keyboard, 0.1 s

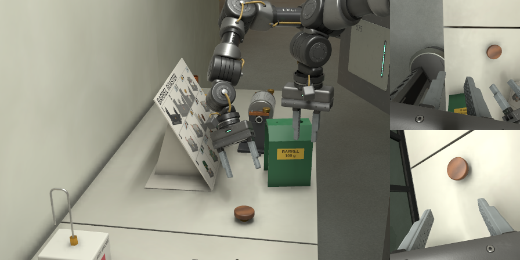R 112 655 1318, 26 81 -52, -89 41 20, 72. L 249 506 1190, 0 100 0, -92 0 40, 31. Base. Camera 754, -1 38 93, 100 3 0

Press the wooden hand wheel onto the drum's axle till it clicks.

R> f7 s20 k4 q7 j5
